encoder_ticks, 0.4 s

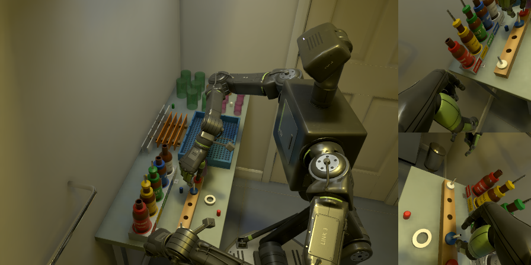R joints 64 40 -83 124 -136 64 -140, 389 -32 94, 1 -1 -100, 68 73 0, 12, tips 15 27 124, 15 66 125, 6 43 74, -10 41 66, -21 39 60. L joints 64 69 -71 102 93 -52 -22, 476 280 122, -1 0 -100, -65 76 1, 41, tips 15 -8 124, 15 -85 125, 6 -44 75, -10 -40 66, -21 -39 59. Torso joints 436. Base. Camera 410 800 1021, -3 -77 -64, -100 2 2
2775,2499,1101,3462,504,2771,460,12,15,27,124,15,66,125,6,43,74,-10,41,66,-21,39,60,2774,2829,1237,3211,3107,1459,1794,41,15,-8,124,15,-85,125,6,-44,75,-10,-40,66,-21,-39,59,436,0,0,2048

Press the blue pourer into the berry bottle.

2738,2497,1081,3437,457,2738,458,5,15,32,124,16,58,125,6,43,74,-10,41,66,-21,39,60,2774,2829,1237,3211,3107,1459,1794,40,15,-8,124,15,-85,125,6,-44,75,-10,-39,66,-21,-39,59,436,0,0,2048
